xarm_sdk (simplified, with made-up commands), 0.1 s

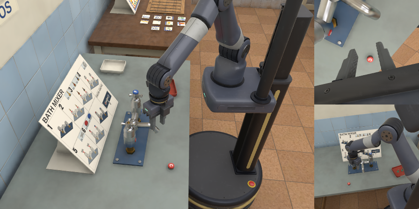R 405 360 970, 1 -1 -100, -76 -65 0, 38. Base. Camera 429 1111 1732, -2 -75 -66, -100 1 2
arm.set_servo_cartesian([404.7, 359.6, 970.3, -179.9, -0.5, -49.1])
arm.set_gripper_position(290)
base.move(0.0, 0.0, 0.0)

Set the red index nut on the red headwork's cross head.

arm.set_servo_cartesian([380.2, 399.3, 938.5, -179.8, -0.1, -32.1])
